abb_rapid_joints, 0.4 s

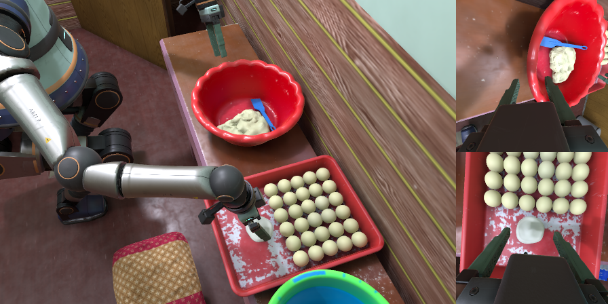R joints 36 60 -19 54 66 -73 -22, 494 -606 72, 35 -1 -94, -2 -100 0, 80. L joints 80 7 -83 54 98 -63 51, 569 -66 147, 8 -52 -85, 14 -84 52, 46. Torso joints 24. Camera 321 -918 838, 18 56 -81, 95 -32 -1
T_ROB_R: MoveAbsJ [36.1,59.9,-19.3,54.4,66.1,-72.8,-21.6], vmax, fine, tool0;
T_ROB_R: g_MoveTo 80.0;
T_ROB_L: MoveAbsJ [80.0,6.7,-83.3,54.1,98.0,-62.9,51.2], vmax, fine, tool0;
T_ROB_L: g_MoveTo 46.4;
Set_torso [24.3];

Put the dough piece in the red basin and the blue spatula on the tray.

T_ROB_R: MoveAbsJ [35.8,59.2,-19.4,53.8,65.7,-71.6,-21.7], vmax, fine, tool0;
T_ROB_L: MoveAbsJ [80.1,6.9,-83.4,54.4,97.8,-62.8,51.5], vmax, fine, tool0;
